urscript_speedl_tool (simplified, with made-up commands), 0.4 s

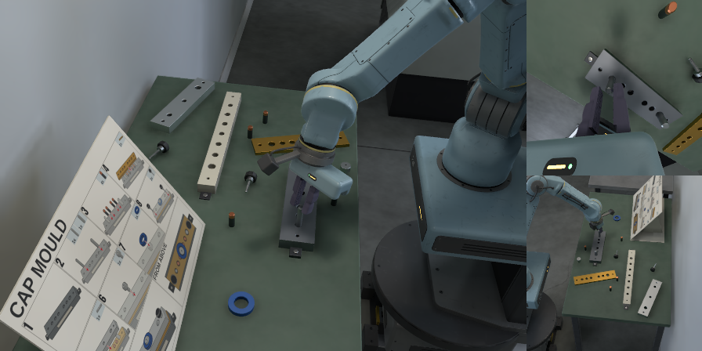R 95 644 672, -18 97 -18, -69 0 72, 17. Camera 724, 3 66 75, 100 -5 0

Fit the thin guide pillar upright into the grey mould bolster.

speedl(in_tool([0.011, -0.016, -0.009, 0.02, 0.00, 0.00]), a=5)
rq_move(254)
